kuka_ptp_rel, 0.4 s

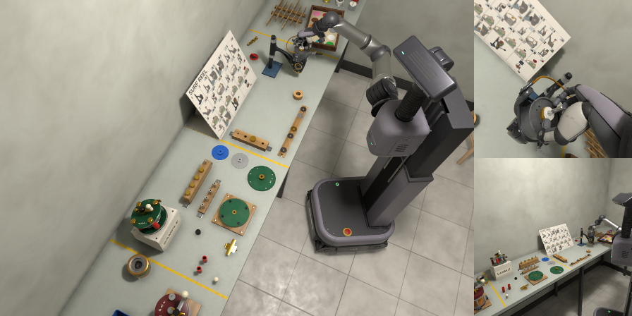R joints 123 115 88 105 -102 -83 19, 337 -524 205, 6 11 -99, 87 -49 0, 18, tips 14 18 91, 14 61 92, 6 37 62, -8 34 55. Torso joints 696. Base. Camera 725 806 1515, -3 -50 -87, -100 6 0

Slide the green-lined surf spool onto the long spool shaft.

PTP_REL {A1 0.59, A2 -2.39, A3 3.12, A4 -1.52, A5 0.67, A6 -3.69, A7 0.14}
GRIP(17.7)
SET_index({index_x -0.1, index_y -1.2, index_z 0.0})
